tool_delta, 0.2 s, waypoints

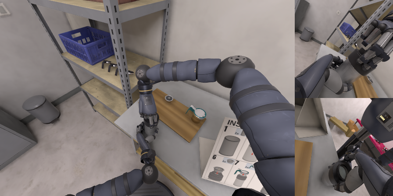R 18 480 301, 1 100 0, 17 0 -99, 70, tips 16 3 124, 24 88 125, 6 88 125, -10 43 56, -22 42 51. L 18 566 297, 50 19 85, 86 0 -51, 63, tips 15 -9 124, 21 -87 125, 4 -87 125, -13 -86 121, -28 -82 109. Camera 616, 0 74 67, 100 0 0

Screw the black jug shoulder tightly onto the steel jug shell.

R500499501500499510485t503547490i498475498m500477495r500500500l501500500 L500500500502500500486t503453486i499527496m500516497r500507499l500500500
